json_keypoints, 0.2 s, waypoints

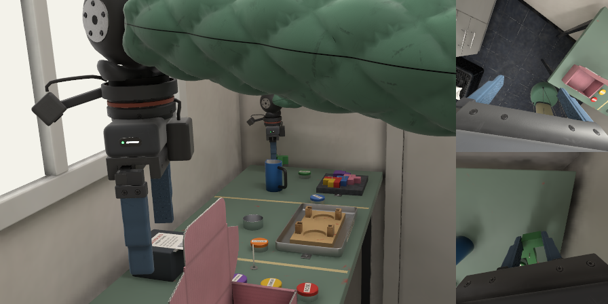R 604 -1056 67, -1 0 -100, -6 -100 0, 38. L 768 422 386, 0 0 -100, 0 -100 0, 110. Base. Camera 660 914 593, 6 -97 -25, -100 -5 -5
{"right": {"points": [604.8, -1055.5, 186.5, 606.0, -1026.7, 66.4, 602.3, -1084.8, 66.6]}, "left": {"points": [768.1, 421.5, 506.1, 767.8, 356.6, 386.1, 767.8, 486.6, 386.2]}, "base": [0.0, 0.0, 0.000]}

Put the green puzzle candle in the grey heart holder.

{"right": {"points": [573.9, -1034.6, 224.2, 576.8, -1010.1, 104.3, 571.3, -1058.3, 104.1]}, "left": {"points": [767.1, 421.9, 506.6, 766.9, 356.8, 386.7, 766.9, 486.8, 386.6]}, "base": [-0.1, 0.0, -0.001]}
